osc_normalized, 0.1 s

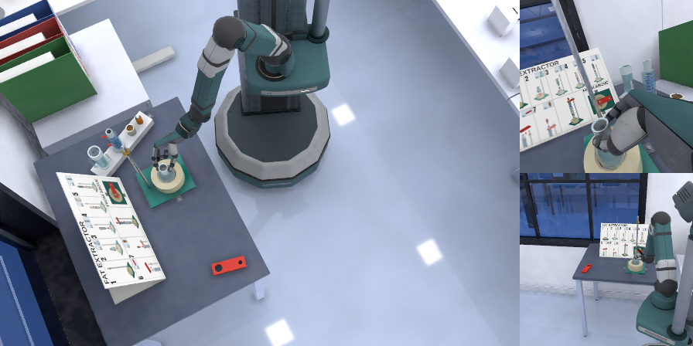R 419 -421 119, 82 -17 -55, -20 -98 0, 14, tips 14 27 124, 15 67 125, 7 45 62. Base. Camera 1115 -110 1959, -33 1 -94, 8 100 -1

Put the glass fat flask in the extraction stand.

[0.000, 0.000, -0.010, 0.000, 0.000, 0.000, 1.00, 0.000, 0.000, 0.000, 0.000, 0.000, 0.000, 0.000, 0.000, 0.000, 0.000, 0.000, 0.000]
